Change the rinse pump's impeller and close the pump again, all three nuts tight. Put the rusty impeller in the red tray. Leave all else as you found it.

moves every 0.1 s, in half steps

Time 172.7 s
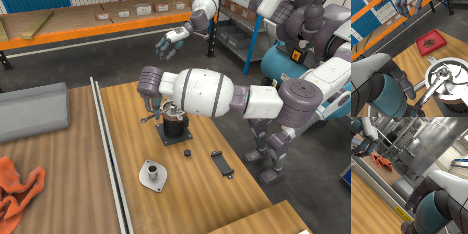C543 R488639521455589490425457450026t521535653i530581655m506582655e567584649 L479655434500600502529502404027t531481656i530437651m506431652e590604385

L478502561501536501500
L480502555501526501500
Lt488449491
L489508528
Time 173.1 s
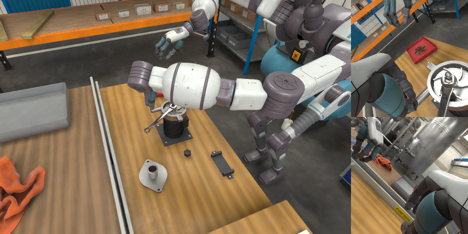C543 R488639523455589490425457451026t521535653i530581655m506582655e567584650 L475655444500600502511502401000t524450651i529435652m506431652e582604395

Lt499492498i500501500m500499501
Lt497507503i501497503m500498503
L501498499501506501500t498504502i501499502m500500502
L497500516501516501500t498502502i501502501m500502502
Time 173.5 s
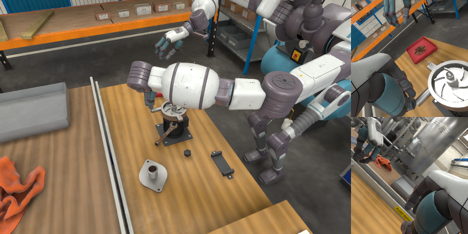C543 R488639522455589490425456450026t521535653i530581655m506582655e567584650 L475655442500600503510503401002t522452653i530431655m506430654e582605395

L496502523500518500500t500497501i500505500m500504501
L499502513499510499500t500496500m500505500
Lt500495499i499504499m500502499
L501498496500500500500t501489496i499508497m500504498
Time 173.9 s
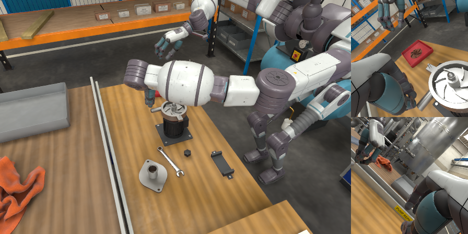C543 R487639522455589490425457450026t521535653i530581655m506582655e567584650 L475656446500600503502503400000t521450653i530435655m506435654e580605399

Lt501491497i500506497
Lt501496499i500503499m500501500
hold
Lt500501500i500497501m500501499
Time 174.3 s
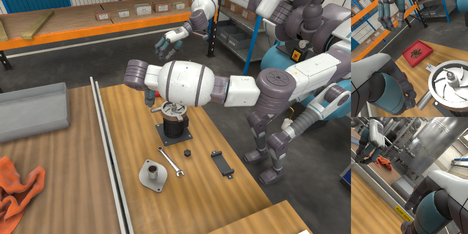C543 R487639522455589490425457450026t521535653i530581655m506582655e567584650 L475656445500600503502503400000t521449653i530435655m506436654e580605399

Lt500517503i500479504m501509488
Lt498539504i496456503m502516466
Lt500552501i495447499m502510449
Lt502546497i494464496m501501458
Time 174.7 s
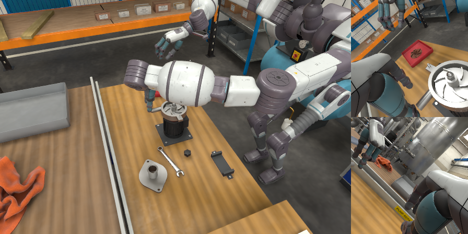C543 R487639522455589490425456450026t521535653i530581655m506582655e567584650 L475655445500600503502503400041t520484657i527394659m508452619e580605399

Lt502528495i495479495
Lt501515496i497488496
Lm500498496
Lm500498496
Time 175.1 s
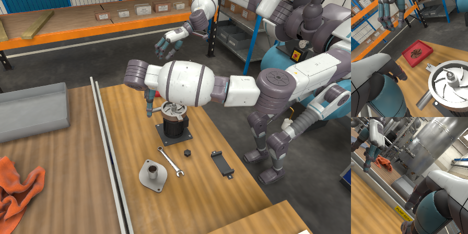C543 R487639522455589490425456450026t521535653i530581655m506582655e567584650 L475655445500600503502503400082t522512652i522373654m508447596e580605399

Lt500499500i499501500
L508504485501486499500t500491502i499504501
L516508464505462497500t500488502i499507501
L528514442508444497500t500487501i500507500
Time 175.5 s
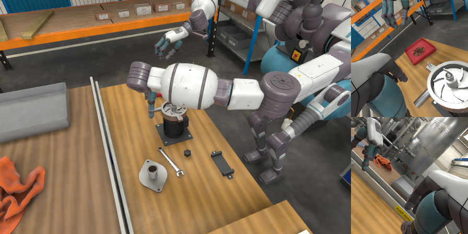C543 R487639523455589489425456450026t521535653i530581655m506582655e567584650 L476656443501600504514504401073t522506653i522380656m508446593e584606393

L533516433510436495500t500489500i500508499e592514389
L535520434511432494500t500491499e594504396
L532524437511430494500t500491500i500505499e594502407
L531532442511430497500t500491498i500507500e591500417
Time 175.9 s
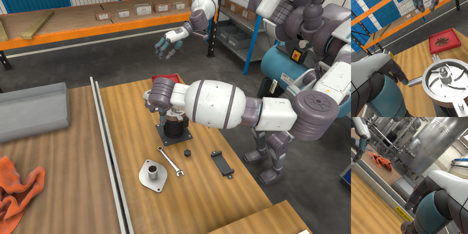C543 R488639522455589490425456450026t521535653i530581655m506582655e567584650 L483661429502599511558508419055t522493653i522389655m508446593e602608372

L530538446511430497500t501490491i500509496e588494429
L529546450510432495500t502489485i501510490e579488442
L526548453510434495500t502491482i502510485e561482456
L523552459510436495500t501493488i502509485e553478465
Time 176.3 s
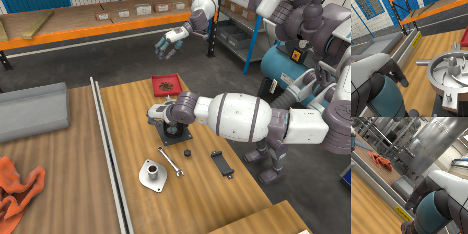C543 R488639522455589490425456450026t521535653i530581655m506582655e567584650 L489670419499598518590509458034t524479639i523403645m508446593e618605360

L521550462508438497500t500493494i502509490
L521550465507442495500t500491498i502509495e534502480
L521550465507442495500t500494500i501510499e537544482
L521556462507438495500t500494500i501505500e536566487
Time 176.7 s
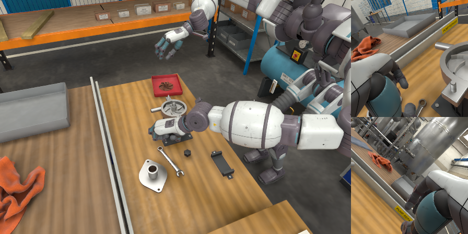C543 R488639522455589490425456450026t521535653i530581655m506582655e567584650 L493680411493597522600507500019t524470633i525415635m508446593e626607355

L522556458507434495500t500498500i500504500
L523558459508432494500i500502500
L519550464507438495500t500499500
L515542471504450496500t500501500
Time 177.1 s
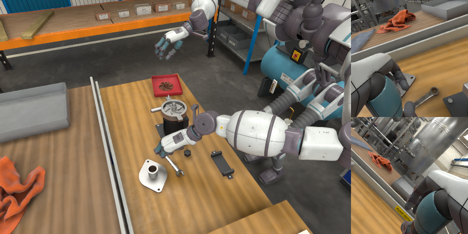C543 R488639522455589490425457450026t521535653i530581655m506582655e567584650 L497691403486596524589502546015t524467633i526418635m508446593e631618354

L509526484503470497500t500499499i500503499m500500499
L503510494t500499500i500501500m501500500
Lt500499500i500501500
Lt500499500i500499500
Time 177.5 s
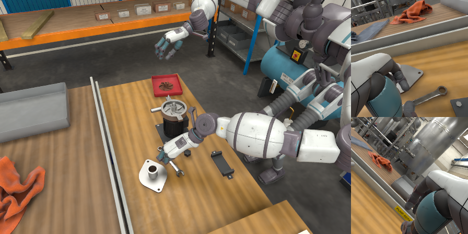C543 R487639522455589490425456450026t521535653i530581655m506582655e567584650 L498694401484596523582500557013t524466633i526420635m509446593e632620354

L500504500t500499500
L500516497499498499500m499500500e496500502
L501530496e495506503
L501536496497498500500e496514504
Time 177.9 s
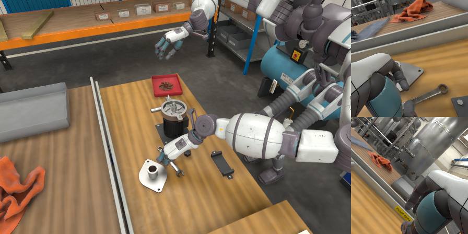C543 R487639522455589490425457450026t521535653i530581655m506582655e567584650 L498698400484596523582500558013t524465633i526419635m508446593e631621354

L501536499e499516504
L500532500
L500528500
L500518500
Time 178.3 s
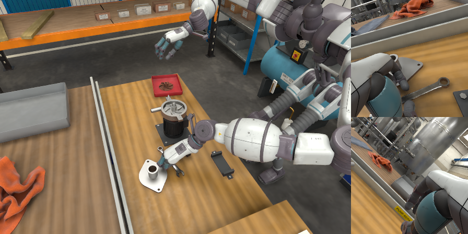C543 R487639522455589490425456450026t521535653i530581655m506582655e567584650 L498704400484596521581501558013t524465633i526419635m508446593e630624355

hold
hold
hold
L501510501t500497500i500502501
Lt500495500i500504501
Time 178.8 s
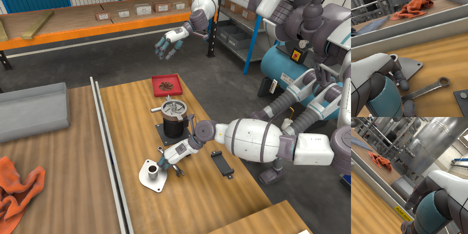C543 R488639522455589490425456450026t521535653i530581655m506582655e567584650 L498704400483596521581502558012t524465633i526419635m508446593e631624355

hold
L501510501503500497500i500505500
Li501506500
Lt500499500
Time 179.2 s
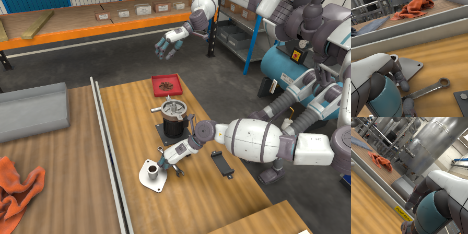C543 R488639522455589490425456450026t521535653i530581655m506582655e567584650 L498704400483596521581502558006t524460633i526422636m508446593e631624355

Lt500498500i501506500
Lt500497500i500505500
Li500505500
Lt500502501i500501500
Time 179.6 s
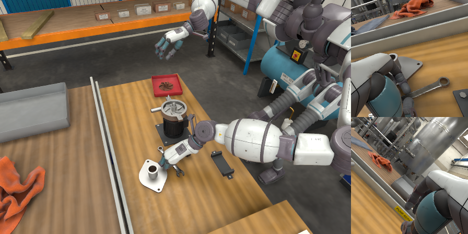C543 R488639522455589490425456450026t521535653i530581655m506582655e567584650 L498704400484596522581501558002t524459633i527428636m508446593e631624355

L500508500t500500499i500502498m500500499
Lt500498499i501503498m501500496
hold
Lt500497500m500500496
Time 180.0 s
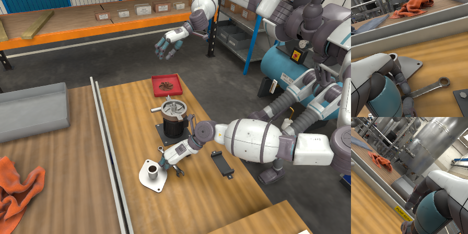C543 R488639522455589490425456450026t521535653i530581655m506582655e567584650 L498705400484596522581500558002t525459632i527429635m509446590e631625356

Lm500500496
Li500503499m500500496
hold
L500504500
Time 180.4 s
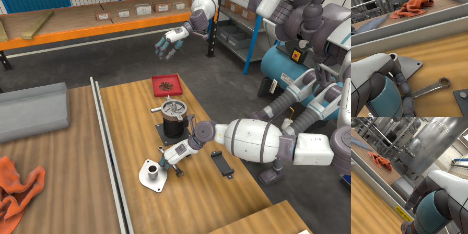C543 R488639522455589490425456450026t521535653i530581655m506582655e567584650 L498705400484596522581500558001t524459632i527429635m509446585e630625356

L500498500
L500492500
L500486500
L500482500t500496499i500504499m500500498
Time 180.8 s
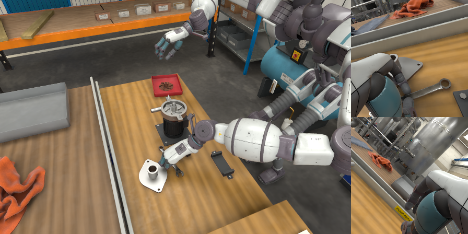C543 R487639522455589490425457450026t521535653i530581655m506582655e567584650 L498703400484596522581500558001t524459633i527429635m509446585e631624355

L500480500t500497499i500502500
L500486500
L500492500
Lt501496498i501503498
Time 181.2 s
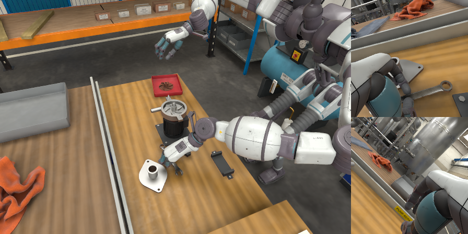C543 R487639522455589490425456450026t521535653i530581655m506582655e567584650 L498701400484596522581500558001t524459633i527430636m509446583e631623355

Li501504498m500499499
Lt501495498m500499497
hold
Lt501494497i501505497m500499497
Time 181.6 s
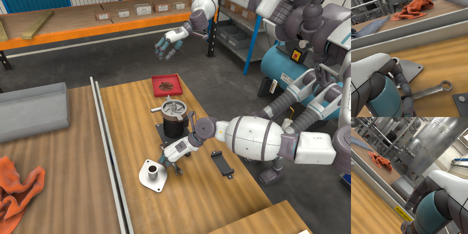C543 R487639522455589490425456450026t521535653i530581655m506582655e567584650 L498700400484596522581500558001t524459633i527430636m509445581e631623355

L500498497
hold
hold
hold
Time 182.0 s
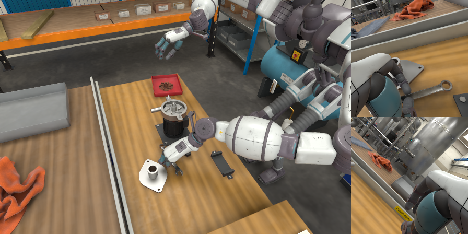C543 R487639522455589490425457450026t521535653i530581655m506582655e567584650 L498700400484596522581500558002t524459633i528430635m509444579e631623355

R500500473494504489500t500498500i500502500m500502500e479500484 L501494499
R500500443486508477500e455492457 L501490499
R500502419481510467500 L503484494506498500500
R498502409478512462500 L505478491514494499500e514486491
